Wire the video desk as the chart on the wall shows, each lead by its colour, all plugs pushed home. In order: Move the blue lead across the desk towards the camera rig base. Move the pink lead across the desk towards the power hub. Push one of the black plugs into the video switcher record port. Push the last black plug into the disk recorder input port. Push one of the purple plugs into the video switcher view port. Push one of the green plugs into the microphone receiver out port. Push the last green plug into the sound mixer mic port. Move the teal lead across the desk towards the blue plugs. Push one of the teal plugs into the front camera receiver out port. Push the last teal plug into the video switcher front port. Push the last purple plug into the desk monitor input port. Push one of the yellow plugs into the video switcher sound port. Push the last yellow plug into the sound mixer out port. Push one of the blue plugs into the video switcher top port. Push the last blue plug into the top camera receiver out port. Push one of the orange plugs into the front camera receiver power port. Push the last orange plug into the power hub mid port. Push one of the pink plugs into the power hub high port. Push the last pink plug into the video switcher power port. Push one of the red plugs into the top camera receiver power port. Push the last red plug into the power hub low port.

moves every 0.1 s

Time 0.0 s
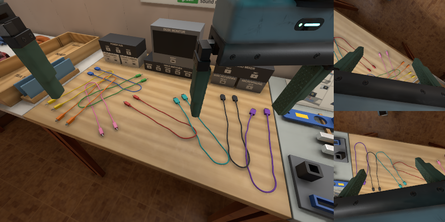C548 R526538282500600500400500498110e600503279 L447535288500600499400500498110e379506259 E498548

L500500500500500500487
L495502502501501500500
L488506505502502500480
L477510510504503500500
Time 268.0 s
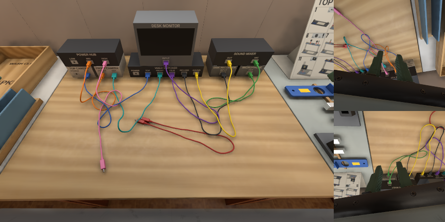C553 R598553311493596525403500475032e642527238 L405553313516597521419501558029e358532241 E500553

B494470500
B494472500
B494476500
B495479500
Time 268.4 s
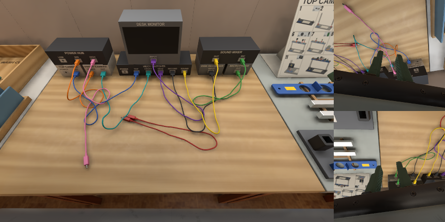C553 R598553311493596525403500475032e642527238 L405553313516597521419501558029e358532241 E500553

B496482500
B497485500
B498489500
B499493500
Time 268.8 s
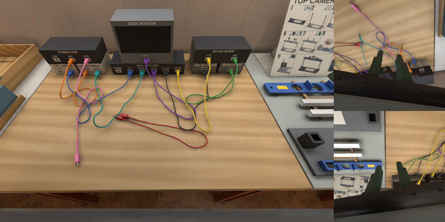C553 R598553311493596525403500475032e642527238 L405553313516597521419501558029e358532241 E500553

hold
hold
hold
hold
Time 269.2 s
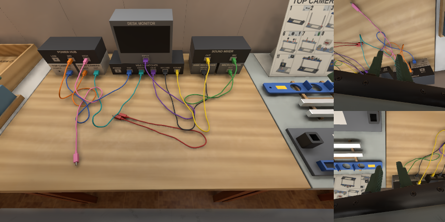C553 R598553311493596525403500475032e642527238 L405553313516597521419501558029e358532241 E500553

hold
L503503498501505500500
L506506496501512500500
L510510492502519499500
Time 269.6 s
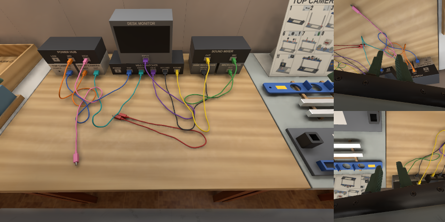C553 R598553311493596525403500475032e642527238 L406554312518596520424500565029e358533241 E500553

L514513490502525498500
L516515488502529497500
L516516487502531497500
L516517487502532496500
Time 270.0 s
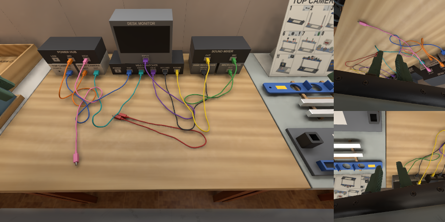C553 R598553311493596525403500475032e642527238 L412561307529595514457500590029e357535238 E500553

L517517486501532496500
L516516486500532496500
L516516486500532496500
L515516486500531496500e501501508
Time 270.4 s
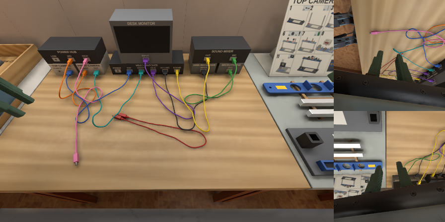C553 R598553311493596525403500475032e642527238 L420568300538593498505500600029e357538239 E500553

L515516485499531497500
L514516485499531497500
L514517485498532497500
L513516485498532497500
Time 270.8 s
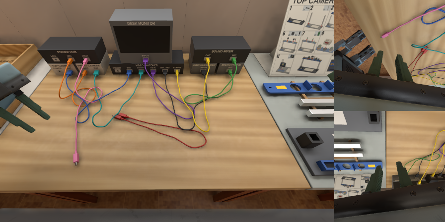C553 R598553311493596525403500475032e642527238 L426575294537590478550500586029e359539245 E500553

L513516486498532497500
L513516486497531497500e509504521
L512517486497530498500
L510518488498526498500
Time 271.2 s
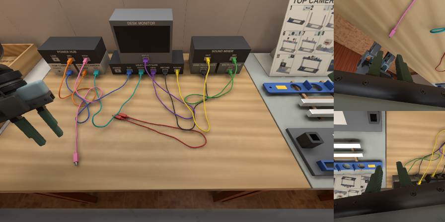C553 R598553311493596525403500475032e642527238 L431582287526588460584500554029e363541254 E500553

L507520491498520499500
L504522495498511500500
L501521498499504500500
L500513500
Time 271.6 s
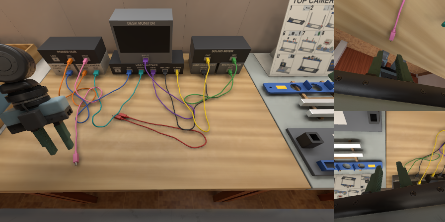C553 R598553311493596525403500475032e642527238 L433591284518586453593500536029e366545258 E500553

hold
L500500500
hold
L500501500
L500508501
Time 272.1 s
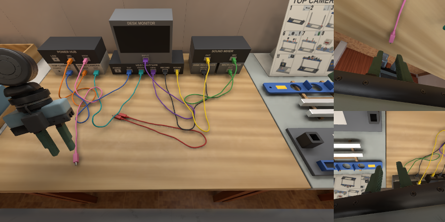C553 R598553311493596525403500475032e642527238 L433593285518587453593500536029e366546258 E500553

L500517502500499500500
L499525502
L499528502500499500500e501507500
L500525501e501504501
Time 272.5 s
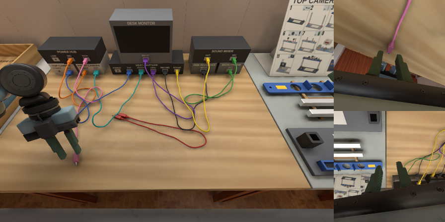C553 R598553311493596525403500475032e642527238 L433603285519586453593500537029e366549258 E500553

L500518501e501503501
L500509500e500505499
L500503500501500500471e500502499
hold
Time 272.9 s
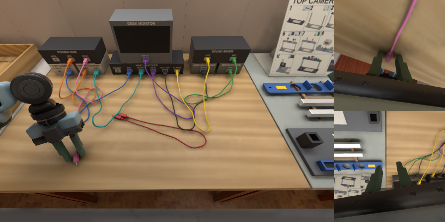C553 R598553311493596525403500475032e642527238 L433608286519587454593500538029e366551259 E500553

hold
hold
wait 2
L500499500
L500490500
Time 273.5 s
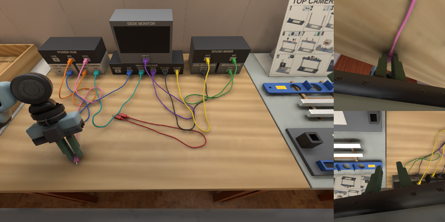C553 R598553311493596525403500475032e642527238 L433608286519587454593500538011e366550259 E500553

L500477500
L501463501500498500500
L502456504499494500500
L504461510499488500500
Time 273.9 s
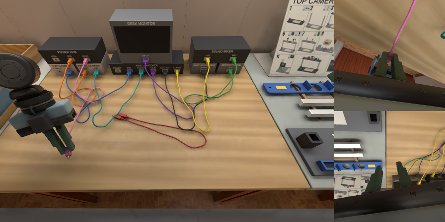C553 R598553311493596525403500475032e642527238 L434593287521587455591500541011e366546258 E500553

L506472516500482500500e499488500
L507485521500476500500
L508495526500471499500
L509499528500468499500
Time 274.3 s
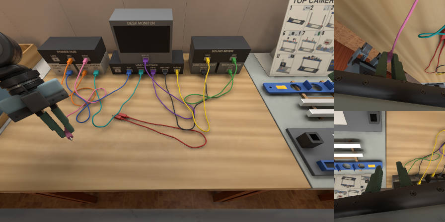C553 R598553311493596525403500475032e642527238 L437585295535587464571500570011e365543258 E500553

L509500529500468500500
L509500529501468500500
L508500530501468500500e499497498
L507500529501468499500e499496498
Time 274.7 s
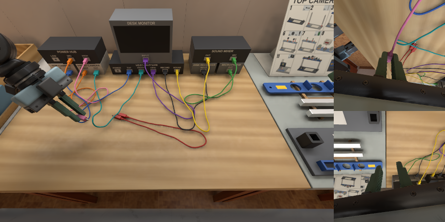C553 R598553311493596525403500475032e642527238 L441585308547587485530500595011e365543257 E500553

L507500530501468499500e500497500
L506500530500468500500
L506499529500468500500
L505500529500468500500
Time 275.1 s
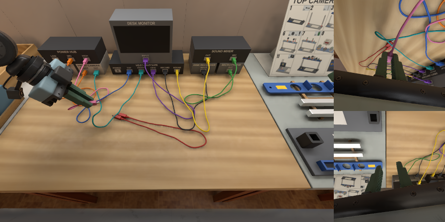C553 R598553311493596525403500475032e642527238 L444585321549587509482500598011e365542258 E500553

L505500529500469500500
L504500529501468500500
L504499529501468500500e508494512
L503499529500468500500e511493516
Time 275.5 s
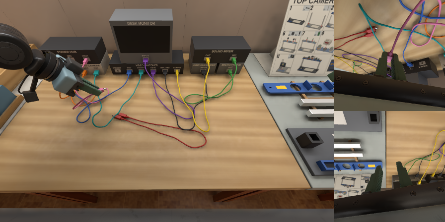C553 R598553311493596525403500475032e642527238 L446586334539587531439500579011e368541263 E500553

L503500529500468500500e514495519
L503501528500468500500e515497520
L503499527501467500500
L502501527500468500500
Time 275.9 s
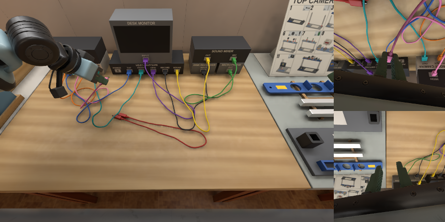C553 R598553311494597525403500475032e642527238 L447585346520587546409500541011e376539272 E500553

L502502528500470500500
L501512529500475500500
L501520530501482500500
L500526528501490500500e520509515
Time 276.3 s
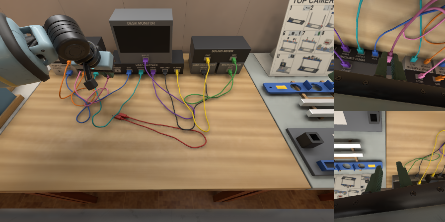C553 R598553311493596525403500475032e642527238 L448590359502587550400500505011e387541282 E500553

L500528524500496500500
L500525519
L500521514
L500511508
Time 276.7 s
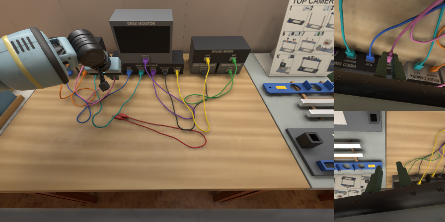C553 R598553311493596525403500475032e642527238 L448601368500587550400500501011e393546286 E500553

hold
hold
hold
L497503508
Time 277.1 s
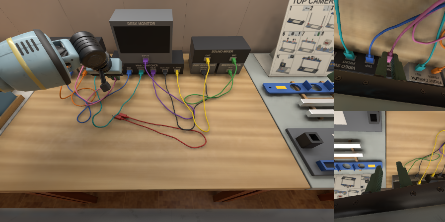C553 R598553311493596525403500475032e642527238 L448602369500587550400500501011e393546286 E500553

L495506516501500500500
L495506517
L497503516
L499501514
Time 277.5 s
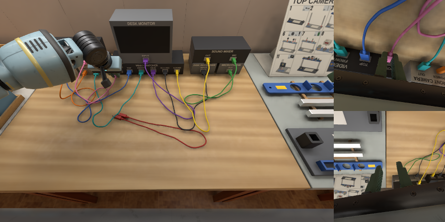C553 R598553311493596525403500475032e642527238 L446604376500586550400500501011e397548288 E500553

L500500512
L500500512
L500499513
L500499511
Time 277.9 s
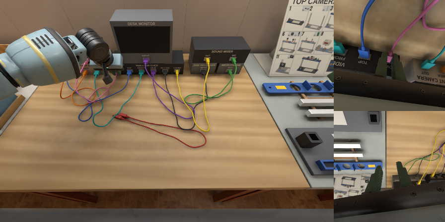C553 R598553311493596526403500475032e642527238 L447604380500587549400500501011e401549291 E500553

L500499508
hold
hold
L500499504e497498498
L500499501e495496498
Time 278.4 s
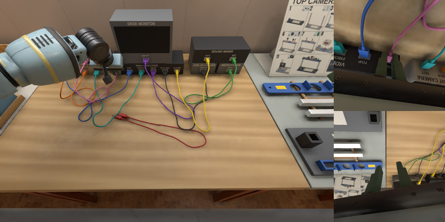C553 R598553311493596526403500475032e642527238 L447604379500587549400500501011e401548290 E500553

L500499499
L500499498
L500499498
hold
hold
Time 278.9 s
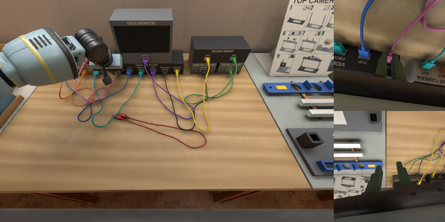C553 R598553311493596525403500475032e642527238 L446604379500586551400500501011e400547289 E500553

L500499498500500500518
hold
hold
hold
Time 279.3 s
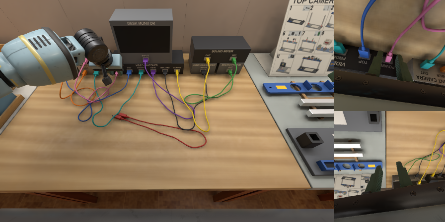C553 R598553311493596526403500475032e642527238 L446604379500586551400500501029e399547289 E500553

L500495496
L500486490
L501475482
L501465474500501500500
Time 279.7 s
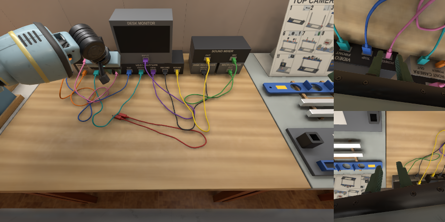C553 R598553311493596525403500475032e642527238 L447598374500586551400500501029e396545287 E500553

L507463468499506500500
L516469463497514500500e481483487
L525481462496521500497e486487490
L531493463495527501500
